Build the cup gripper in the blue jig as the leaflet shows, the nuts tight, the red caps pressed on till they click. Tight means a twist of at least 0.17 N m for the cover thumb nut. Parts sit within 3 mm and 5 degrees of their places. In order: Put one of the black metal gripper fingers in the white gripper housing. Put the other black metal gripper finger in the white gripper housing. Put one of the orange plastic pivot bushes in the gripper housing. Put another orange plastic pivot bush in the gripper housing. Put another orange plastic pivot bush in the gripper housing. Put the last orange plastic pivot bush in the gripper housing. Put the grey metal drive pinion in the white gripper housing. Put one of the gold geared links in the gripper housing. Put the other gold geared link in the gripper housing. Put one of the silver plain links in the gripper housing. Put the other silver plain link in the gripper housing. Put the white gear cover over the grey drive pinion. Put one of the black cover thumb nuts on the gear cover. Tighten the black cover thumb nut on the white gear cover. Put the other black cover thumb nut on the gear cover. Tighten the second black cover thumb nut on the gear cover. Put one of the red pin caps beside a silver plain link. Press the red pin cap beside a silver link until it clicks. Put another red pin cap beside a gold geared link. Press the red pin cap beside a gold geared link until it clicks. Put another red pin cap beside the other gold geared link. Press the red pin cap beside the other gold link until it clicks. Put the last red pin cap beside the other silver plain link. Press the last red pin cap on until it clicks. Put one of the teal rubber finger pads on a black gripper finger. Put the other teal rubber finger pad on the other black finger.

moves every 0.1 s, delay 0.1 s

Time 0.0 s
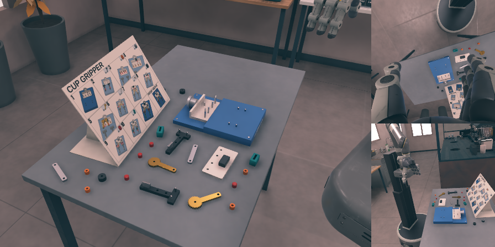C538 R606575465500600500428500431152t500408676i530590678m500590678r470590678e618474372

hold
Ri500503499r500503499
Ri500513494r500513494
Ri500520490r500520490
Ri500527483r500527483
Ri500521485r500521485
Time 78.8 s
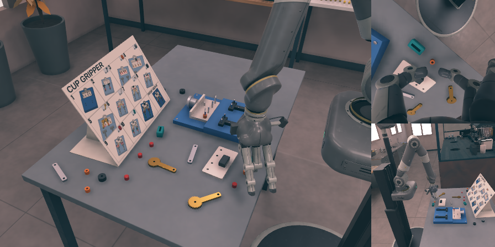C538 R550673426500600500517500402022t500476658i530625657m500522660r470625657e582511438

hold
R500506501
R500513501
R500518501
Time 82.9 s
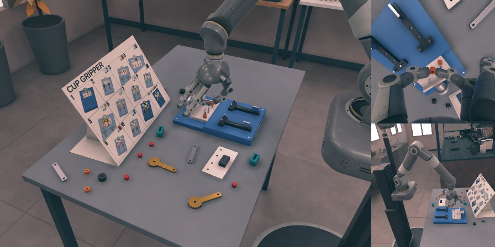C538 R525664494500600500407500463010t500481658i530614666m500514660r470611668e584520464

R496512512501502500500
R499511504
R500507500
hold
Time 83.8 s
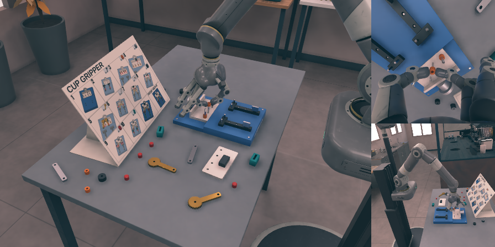C538 R523670498500600500406500466010t500481658i530614666m500514660r470611668e580525468

R500505501
R501510500
R501513499
R500512500
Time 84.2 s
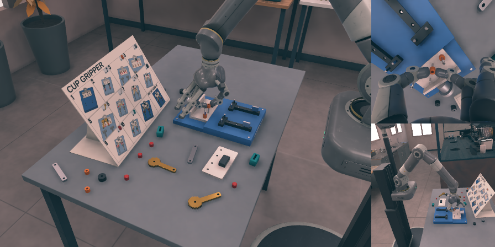C538 R523673498500600500406500466010t500481658i530614666m500514660r470611668e578527469

R500509500
R500505500
hold
hold
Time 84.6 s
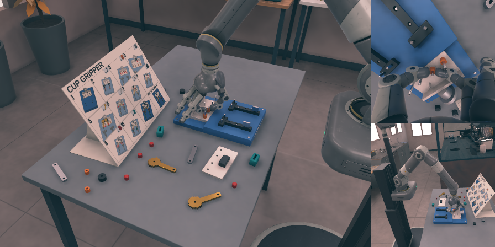C538 R523677498500600500406500466010t500481658i530614666m500514660r470611668e576529470

hold
R500500500t500501499m500499499
R500501500t500500499m500499500
Rt500498500m500502500
R500501500t500497500m500503500
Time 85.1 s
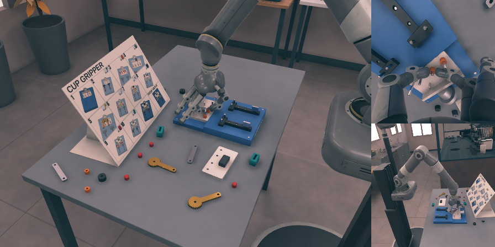C538 R523677498500600500406500466011t500480658i530614666m500515661r470611668e576529470

Rt500496500m500504499
R500499500t500495500i500503498m500506500r500504497
R500494500t500498500i500507495m500505500r500508494
R500489499i500507494r500510492
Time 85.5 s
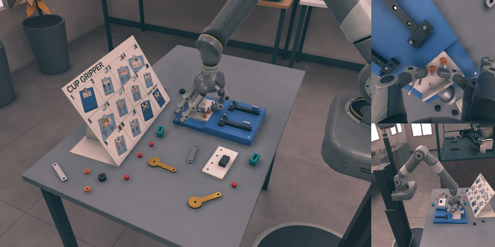C538 R523676498500600500406500466021t500476658i530618663m500521660r470615665e577529470

R497485498i500505495r500509493
R493482495i500505496r500506495
R488482484499501500500
R483485471499502500500
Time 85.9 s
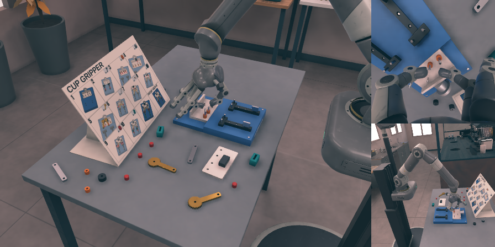C538 R520669495500600500406500467023t500476658i530620661m500522660r470623658e578525466

R478488458500503501500i500505496r500501499
R474490450500504501500
R473492448500505501500
R472494447499505501500i500501499
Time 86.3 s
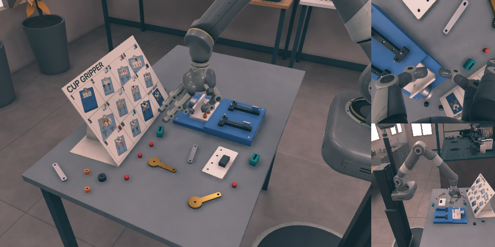C538 R511664477499600500404499471023t500476658i530624657m500522660r470624657e576522458

R470495447499505501500
R468495449499506502500
R466496450500506502500
R464497452500506502500
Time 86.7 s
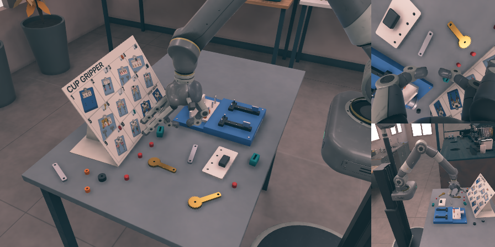C538 R498662454497600499402496480023t500476658i530625657m500522660r470624657e569522446

R461498454499506502500
R459498456499506502500
R457499458500505502500
R454500461500505502500
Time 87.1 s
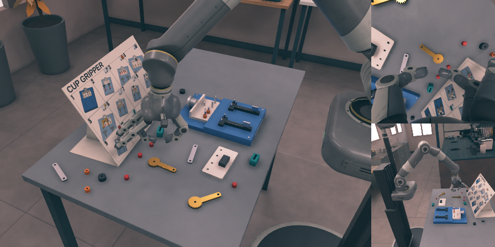C538 R478661431494600500401494491023t500476658i530625657m500522660r470624657e558528433

R451501464500505502500
R449503468500505502500
R448506471500504502500
R447509475500503502500
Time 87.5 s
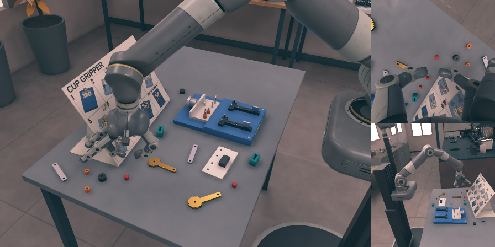C538 R456663416493600500400493498023t500476658i530625657m500522660r470624657e545542423

R451511482500502502500
R456512487
R462513491
R468515494
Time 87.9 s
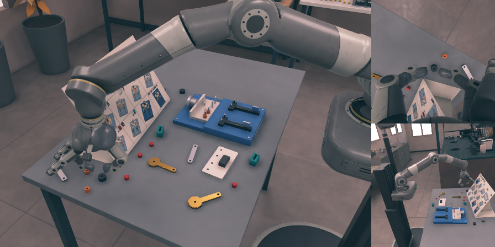C538 R439667409493600500400493500023t500476658i530625657m500522660r470624657e536559418

R475515496
R483512499
R490507500
hold
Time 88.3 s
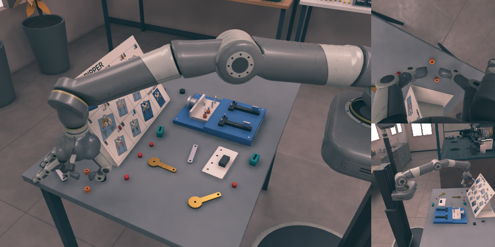C538 R429673407492600500400492500023t500476658i530625657m500522660r470624657e530582415

hold
hold
R501506500
R501513500
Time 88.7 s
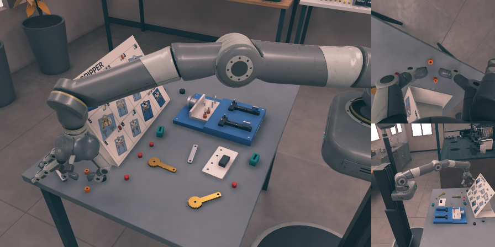C538 R429673407491600500400491500023t500476658i530625657m500522660r470624657e530582415

R501519500
R500521500
R500518500
R500513500
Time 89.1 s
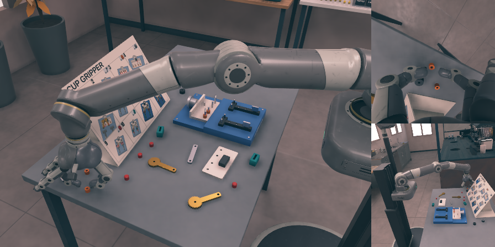C538 R429682407492600500400492500023t500476658i530625657m500522660r470624657e530586415

R500508500
R500506500
hold
hold
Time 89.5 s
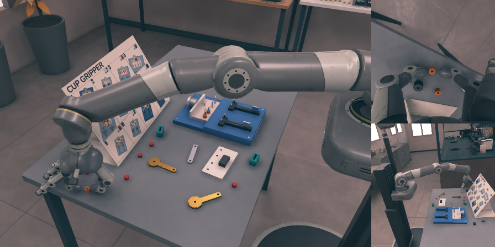C538 R429685407492600500400492500023t500476658i530625657m500522660r470624657e530589415

hold
hold
R501500500t500504500m500495499
R501501500t500505500
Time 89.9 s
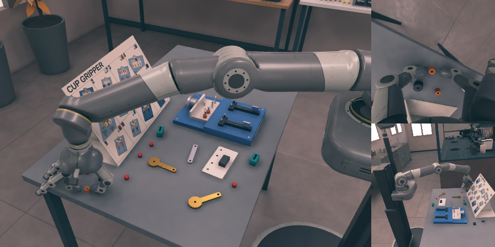C538 R429685407491600500400491500021t500477658i530625657m500521660r470624657e530589415

Rm500495500
R500501500t500504500m500495500
Rm500495500
Rt500498500m500499500
